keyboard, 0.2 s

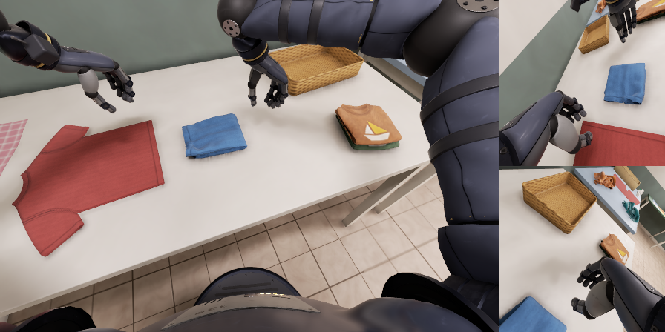R 33 344 462, -17 98 -9, 88 19 43, 30, tips 15 24 124, 21 69 126, 4 69 125, -12 69 121, -28 72 110. L -305 296 391, 0 100 0, -50 0 -87, 30, tips 15 -24 124, 21 -69 125, 4 -69 125, -13 -69 122, -28 -72 109. Base. Head -5 55. Camera 458, 0 82 57, 100 0 0

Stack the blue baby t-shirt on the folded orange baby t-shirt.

R> a32 f16 s4 e5 j1
